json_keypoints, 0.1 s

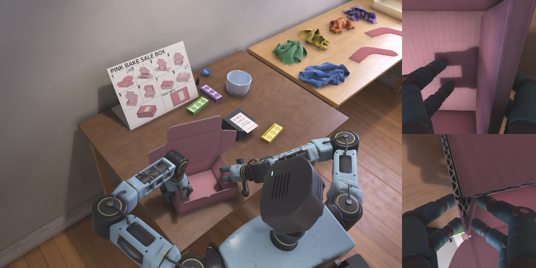R 457 -100 62, 61 18 -77, 3 97 24, 20, tips 19 -21 129, 19 15 128, -19 9 126, -19 -16 129. L 465 115 17, 1 -2 -100, 5 100 -2, 50, tips 18 30 131, 19 -37 132, -19 -29 131, -19 30 131. Base. Camera -149 364 1093, 60 -32 -73, -41 -91 7
{"right": {"points": [383.2, -121.0, 154.2, 456.1, -119.2, 56.9, 457.3, -80.8, 66.5], "thumb": [18.7, -20.6, 128.6], "index": [18.6, 15.1, 128.1], "middle": [-18.6, 9.0, 126.2], "ring": [-18.6, -16.2, 128.8]}, "left": {"points": [464.4, 118.1, 136.9, 467.0, 150.1, 16.1, 463.8, 80.1, 17.8], "thumb": [18.4, 29.7, 131.1], "index": [18.6, -36.6, 131.7], "middle": [-18.6, -29.4, 130.9], "ring": [-18.6, 29.9, 130.8]}, "base": [0.0, 0.0, 0.000]}

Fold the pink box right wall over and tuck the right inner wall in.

{"right": {"points": [380.9, -120.5, 140.5, 459.4, -111.9, 49.5, 460.7, -90.0, 55.5], "thumb": [18.8, -7.2, 125.8], "index": [18.6, 3.2, 124.6], "middle": [-18.6, -0.5, 122.2], "ring": [-18.6, -1.2, 123.0]}, "left": {"points": [463.1, 115.8, 127.9, 466.8, 156.3, 7.7, 463.3, 74.4, 8.0], "thumb": [18.4, 28.0, 131.0], "index": [18.6, -44.6, 132.2], "middle": [-18.6, -27.1, 131.0], "ring": [-18.6, 27.7, 130.8]}, "base": [0.0, 0.2, 0.001]}
